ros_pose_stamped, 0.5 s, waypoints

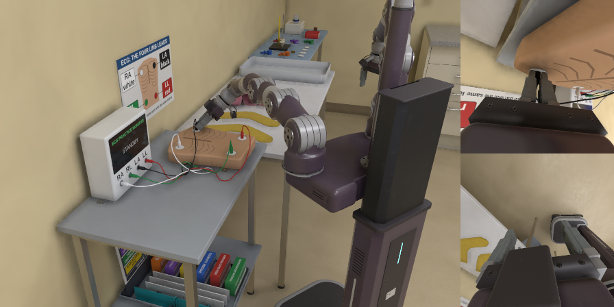R 338 -453 210, 10 -9 -99, -98 -16 -8, 94. L 685 205 70, 28 66 -69, -93 38 -2, 11. Base. Camera -763 977 805, 74 -48 -47, -54 -84 -1
right_pose: {position: {x: 0.3377, y: -0.4526, z: 0.2104}, orientation: {x: 0.759, y: -0.647, z: 0.066, w: 0.003}}
right_gripper: {position: 0.0940}
left_pose: {position: {x: 0.6853, y: 0.2048, z: 0.0703}, orientation: {x: -0.517, y: 0.761, z: 0.213, w: 0.329}}
left_gripper: {position: 0.0111}
base: {forward: 0.0000, left: 0.0000, turn_left: 0.000}

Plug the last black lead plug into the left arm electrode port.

right_pose: {position: {x: 0.3394, y: -0.4521, z: 0.2102}, orientation: {x: 0.759, y: -0.647, z: 0.066, w: 0.004}}
left_pose: {position: {x: 0.6850, y: 0.2051, z: 0.0697}, orientation: {x: -0.518, y: 0.765, z: 0.211, w: 0.319}}
left_gripper: {position: 0.0052}
